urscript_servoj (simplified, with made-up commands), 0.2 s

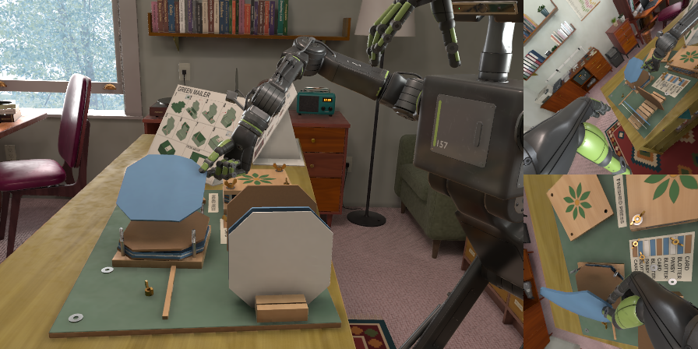R joints 116 39 -125 93 77 -48 -143, 650 -212 180, 91 27 -31, -22 -32 -92, 0, tips 17 40 124, 17 53 126, 6 45 63, -10 43 56, -22 42 51. L joints 114 41 -56 82 96 -105 14, 461 202 460, 0 0 -100, -83 56 0, 96, tips 15 12 123, 21 -106 124, 4 -106 125, -13 -107 122, -28 -104 102. Torso joints 396. Base. Camera 998 764 508, -43 -85 -31, -90 44 2
right: servoj([2.0318, 0.6741, -2.1823, 1.6304, 1.3514, -0.8433, -2.4954])
right: rq_move(255)
right: set_thumb([0.017, 0.040, 0.124])
right: set_index([0.017, 0.053, 0.126])
right: set_middle([0.006, 0.045, 0.063])
right: set_ring([-0.010, 0.043, 0.056])
right: set_little([-0.022, 0.042, 0.051])
left: servoj([1.9962, 0.7152, -0.9777, 1.4393, 1.6684, -1.8321, 0.2512])
left: rq_move(0)
left: set_thumb([0.015, 0.012, 0.123])
left: set_index([0.021, -0.106, 0.124])
left: set_middle([0.004, -0.106, 0.125])
left: set_ring([-0.013, -0.107, 0.122])
left: set_little([-0.028, -0.104, 0.102])
set_torso([0.396])
set_base([0.000, 0.000, 0.0000])

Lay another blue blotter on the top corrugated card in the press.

right: servoj([2.0327, 0.6731, -2.1815, 1.6305, 1.3521, -0.8443, -2.4944])
right: set_thumb([0.022, 0.063, 0.114])
right: set_index([0.021, 0.030, 0.114])
set_base([0.000, 0.000, 0.0002])
